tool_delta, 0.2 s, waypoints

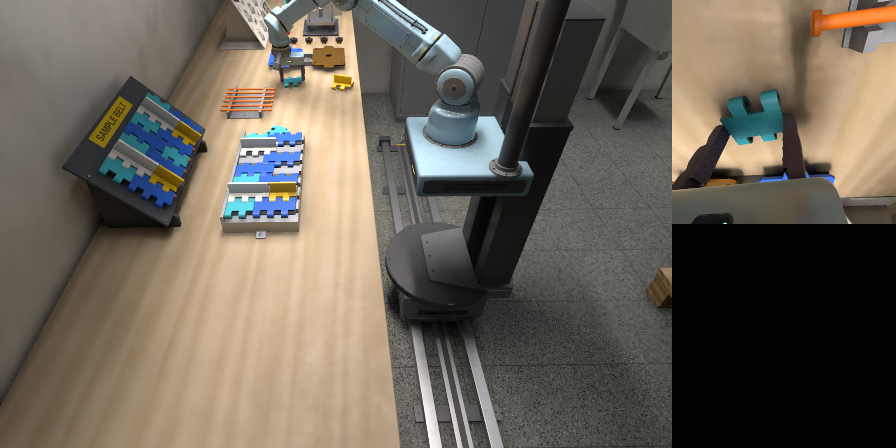R -196 713 1542, 0 100 0, -99 0 -12, 64. Base. Camera 738, -1 68 73, 100 1 0

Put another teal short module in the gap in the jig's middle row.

R500500500500500500496 B500500500
